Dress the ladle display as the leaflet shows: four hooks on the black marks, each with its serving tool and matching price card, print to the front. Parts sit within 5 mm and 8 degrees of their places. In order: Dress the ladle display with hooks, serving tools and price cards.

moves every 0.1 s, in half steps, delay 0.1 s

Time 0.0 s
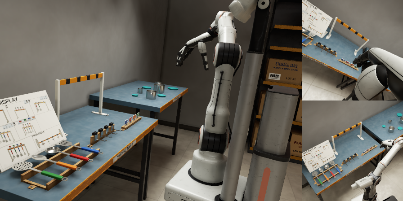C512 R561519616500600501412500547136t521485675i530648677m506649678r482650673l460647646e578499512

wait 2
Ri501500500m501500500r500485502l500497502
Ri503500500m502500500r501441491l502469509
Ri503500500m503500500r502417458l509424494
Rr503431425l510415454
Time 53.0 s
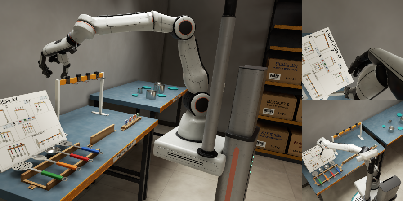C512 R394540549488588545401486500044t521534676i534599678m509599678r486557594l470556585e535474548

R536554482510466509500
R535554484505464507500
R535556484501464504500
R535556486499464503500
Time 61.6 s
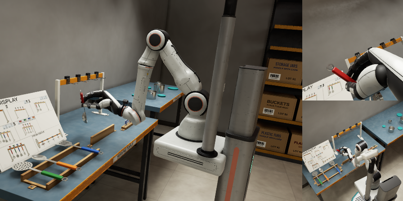C512 R418580589404517477472447580011t522549676i534582677m510581678r486561579l469560572e509490573

R496492538474528510500
R496494538474528510500
R494492539476528509500
R493492543476526509500
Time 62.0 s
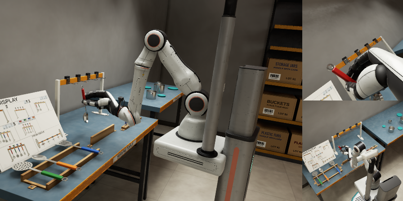C512 R417579599400507496493463592011t522549676i534582677m510581678r486561579l469560572e507491568

R492492546473528508500
R489494549473528508500
R485498551475526508500
R478508549477526507500
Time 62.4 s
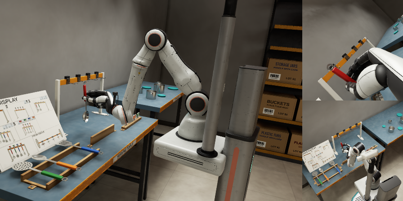C512 R415577610401502515514482597011t522549676i534582677m510581678r486561579l469560572e507490564

R470516544480524508500
R467522530483518507500
R471524520488512502500
R486514508
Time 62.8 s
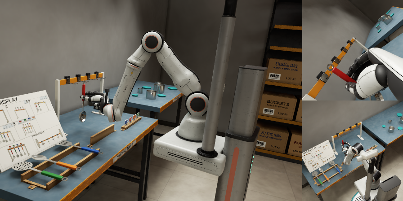C512 R410581621405499531531498595011t522549676i534582677m510581678r486561579l469560572e503494563

R496504501
hold
hold
R497494497
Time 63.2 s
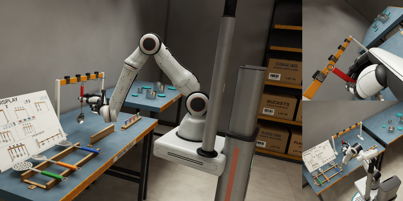C512 R407583622406500533533500594011t522549676i534582677m510581678r486561579l469560572e501495563

R490492497
R486492501502500499500
R481496507
R477500511502500499500
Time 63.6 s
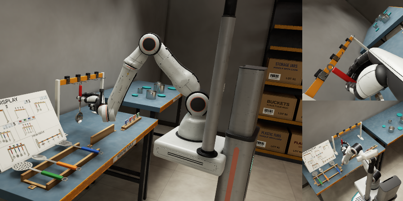C512 R404582622406500533533499594011t522549676i534582677m510581678r486561579l469560572e501496563

R473504513502500499500
R466506513502500499500
R465506514
R470506512
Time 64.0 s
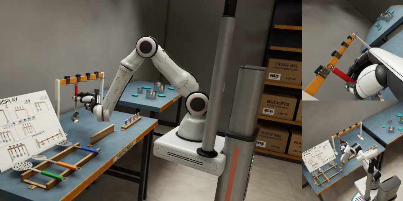C512 R397584625406500533533497594011t522549676i534582677m510581678r486561579l469560572e498499565

R478506509
R490506506500500500500t503537484i496483493
R499504503
hold
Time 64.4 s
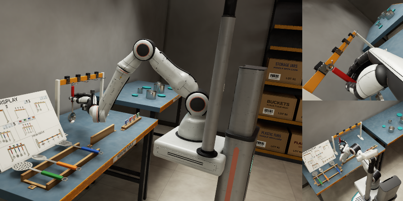C512 R393585627406500533533497594011t522549676i533582677m510581678r486561579l469560572e495503566

hold
hold
R503502501t501519494i499491497m499489495
Rt500499500i500499500m500499500
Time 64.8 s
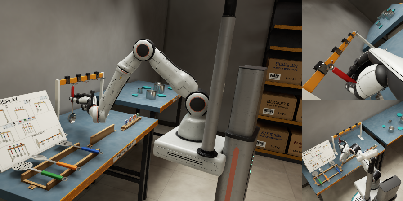C512 R393586626406500533533497594011t522549676i533582678m510581678r486561579l469560572e495503566

R503502501i500501500m500501500
Rt500499500i499502500m500502500
Rt499500500i500502500m500502500
Rt499498500i500503500m500502500
